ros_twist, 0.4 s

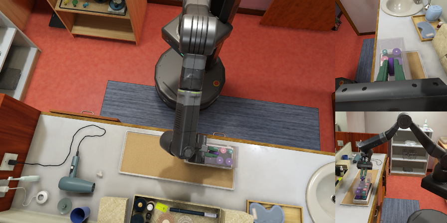R 427 506 158, -51 61 -60, 77 64 0, 13. Camera 621 437 1073, -18 -21 -96, -74 67 0

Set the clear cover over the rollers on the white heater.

twist: {linear: {x: 0.000, y: -0.001, z: -0.062}, angular: {x: 0.00, y: 0.00, z: 0.00}}
gripper: {position: 0.009}
